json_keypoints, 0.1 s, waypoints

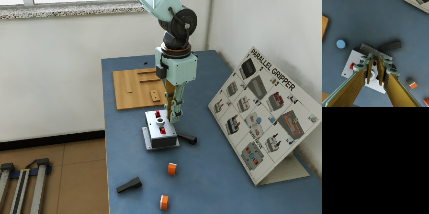R 827 226 99, 0 0 -100, 31 -95 0, 13. Camera 628 -513 710, 16 78 -60, 98 -20 1
{"arm": {"points": [827.3, 226.3, 219.1, 822.2, 241.9, 99.1, 832.3, 210.8, 99.1]}}

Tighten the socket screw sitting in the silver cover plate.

{"arm": {"points": [826.1, 230.6, 219.1, 816.0, 243.5, 99.1, 836.2, 217.7, 99.1]}}
